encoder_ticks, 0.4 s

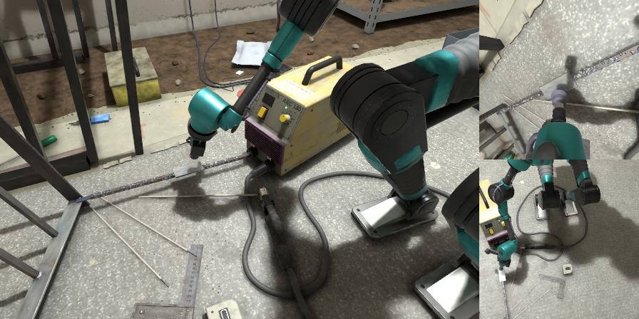R joints 47 33 -36 60 10 -40 -37, 419 -417 90, 21 -27 -94, -91 30 -29, 40. Torso joints 13. Camera 520 171 623, -27 -68 -69, -93 38 -1
2585,2427,1637,2730,2157,1594,1632,40,13

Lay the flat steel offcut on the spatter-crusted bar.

2411,2423,1766,2905,1814,1589,1836,40,13
